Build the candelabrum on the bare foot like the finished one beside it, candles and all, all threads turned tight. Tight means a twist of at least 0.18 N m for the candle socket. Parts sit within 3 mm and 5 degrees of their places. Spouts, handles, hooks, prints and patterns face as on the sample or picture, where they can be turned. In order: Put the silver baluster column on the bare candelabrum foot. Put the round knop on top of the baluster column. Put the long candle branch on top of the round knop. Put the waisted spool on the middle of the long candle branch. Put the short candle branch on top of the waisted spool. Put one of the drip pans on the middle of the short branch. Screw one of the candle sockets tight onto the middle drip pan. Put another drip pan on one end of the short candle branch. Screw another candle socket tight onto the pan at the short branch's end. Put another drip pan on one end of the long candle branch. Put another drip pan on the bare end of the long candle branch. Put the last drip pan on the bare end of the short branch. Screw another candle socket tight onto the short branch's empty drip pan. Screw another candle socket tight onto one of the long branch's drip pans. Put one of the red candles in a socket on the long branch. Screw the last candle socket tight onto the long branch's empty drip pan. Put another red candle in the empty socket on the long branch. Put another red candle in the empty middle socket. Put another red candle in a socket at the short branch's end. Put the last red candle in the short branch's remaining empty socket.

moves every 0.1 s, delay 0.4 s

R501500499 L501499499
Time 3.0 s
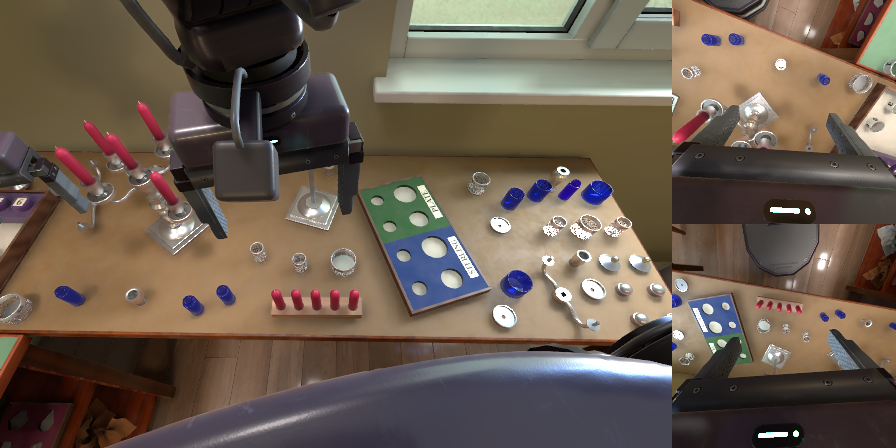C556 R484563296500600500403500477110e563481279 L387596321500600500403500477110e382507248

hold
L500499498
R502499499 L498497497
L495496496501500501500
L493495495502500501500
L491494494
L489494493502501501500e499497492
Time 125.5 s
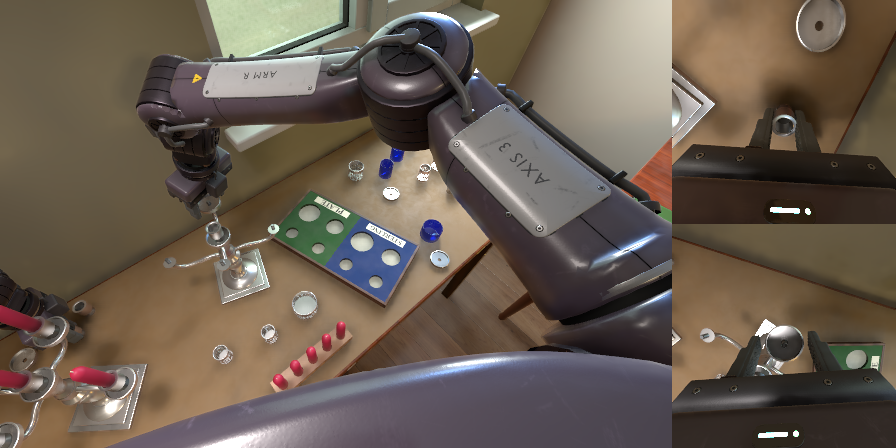C556 R432628351477596513549500587062e516541317 L355675299500600500429500570025e369557242

R561492496498500497500e549488513 L518439511499480500500e499487494
R564502497498500497500e549493510 L525442517499480500500e502488504
R563507497498500497500e549497506 L532448522499480500500e502487516
R563511496498500497500 L539454527499479500500e505481526
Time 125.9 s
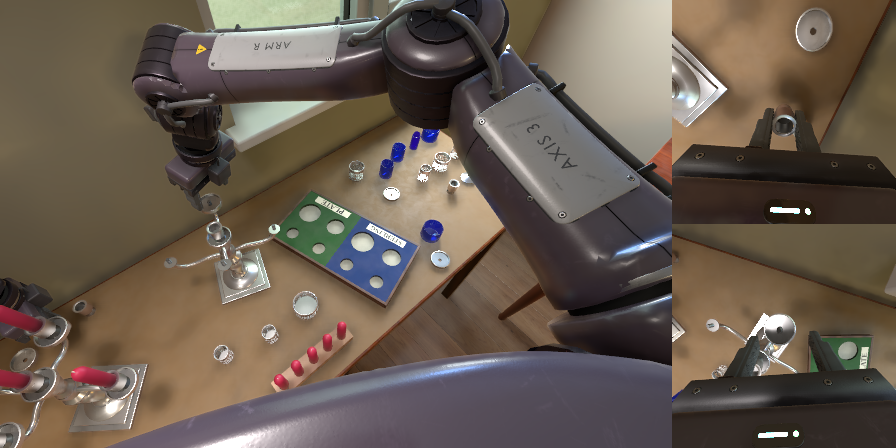C556 R441618351479597512549499587062e530534321 L356658300500600501421500562025e367550234

R562513496498500497500 L544461530500479500500e509473534
R562515496498500497500 L547467532500480500500e513472539
R562517496498500497500 L550473534500480500500e518473543
R561519496499500497500 L552479535500480500500e522476545
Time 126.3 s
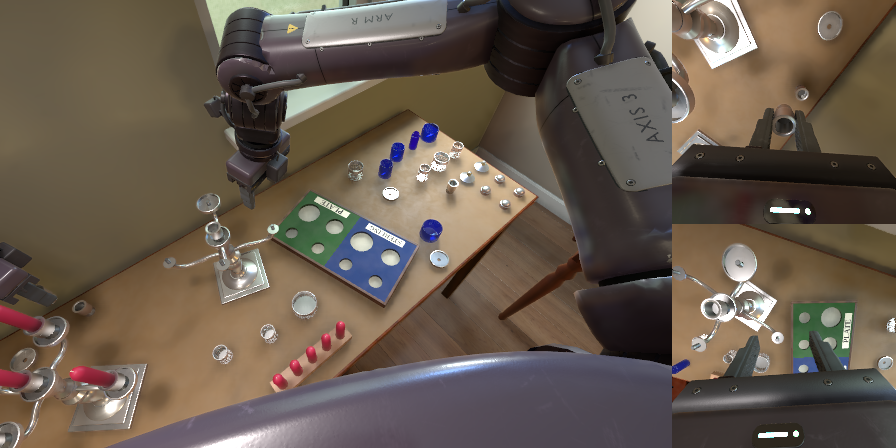C556 R468619349483598510549500587062e552531324 L367633308500600500406500534025e367543238

R560521496499500497500 L552484536500479500500e527479546
R559522496498500496500 L553488537500479499500e530486546
R559524496498500496500 L553491537500480499500e535488545
R558526496498500497500 L553495536500480500500e539492544
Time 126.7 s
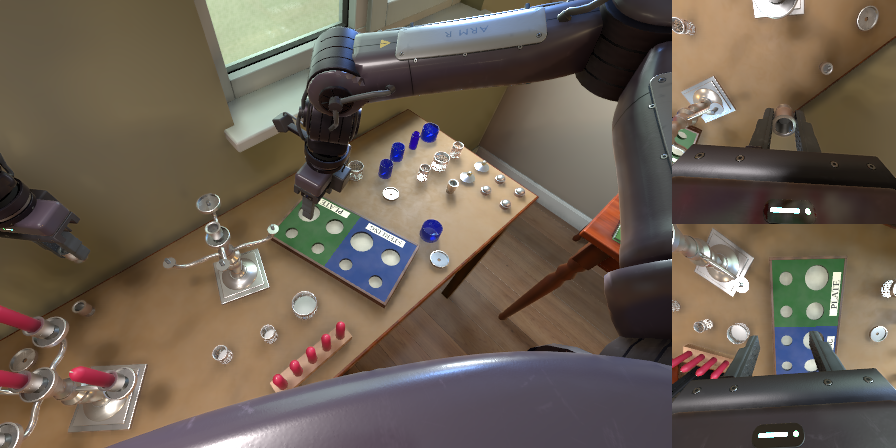C556 R495626348487599507549500587062e573533320 L388620323499600500400499504025e374531255

R557527496498500497500 L552497536501480500500e541501543
R555529496499500497500e529518483 L547499532501482500500e539506537
R554531496499500497500e527521482 L537501524501486500500
R552533496499500497500e522524483 L523501515501491500500
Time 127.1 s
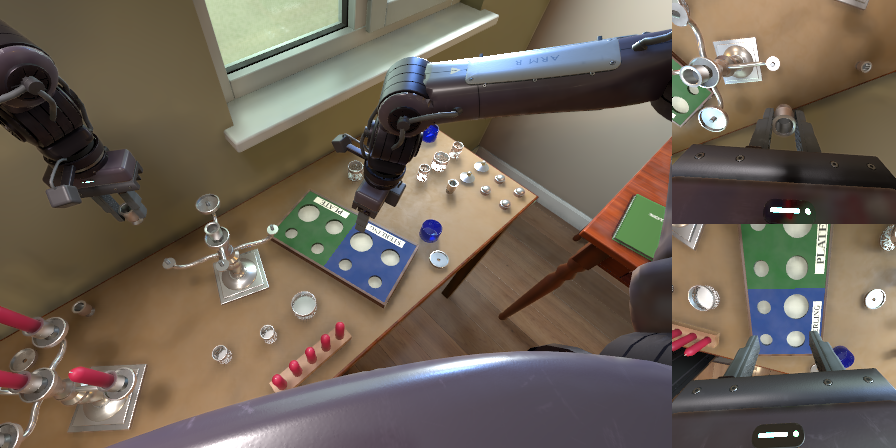C556 R520637346492600505549500587062e590538313 L411616339500600499404499473025e389526274

R548534496499500497500e517521486 L509500505
R542533496499500497500
R533528497499500498500e505514494 L497499498500500499500
R522519498499500498500e503514496
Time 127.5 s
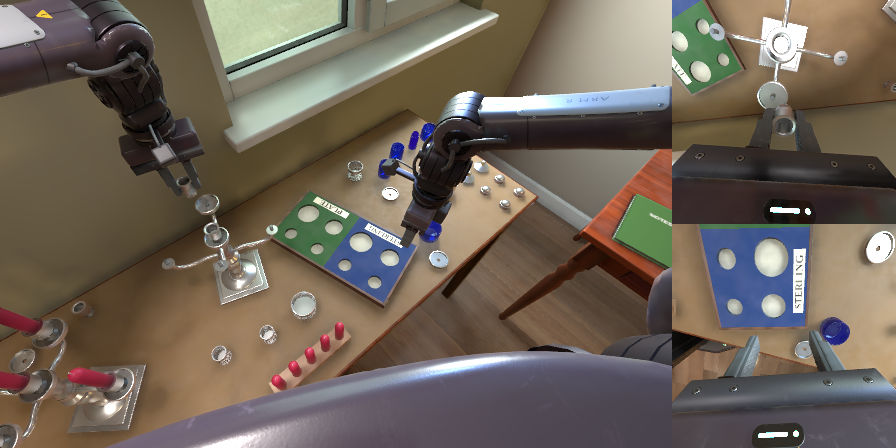C556 R544651344496600502549500587062e601546304 L429616352499600499413499451025e402528286

R510508499500500499500e500506500
Re498501502
hold
hold
